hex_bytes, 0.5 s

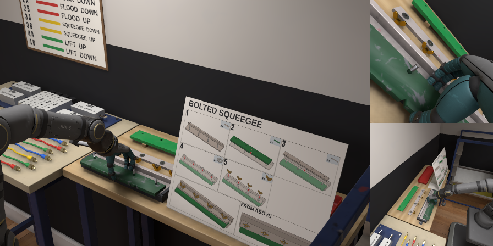R -197 750 1177, 1 100 0, 60 -1 80, 43, tips 12 11 104, 18 67 105, 4 67 105. Base. Camera 784, -1 45 89, 100 2 0

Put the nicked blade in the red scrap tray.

81D8087548097DB802A51800800800800800800800800800800800800
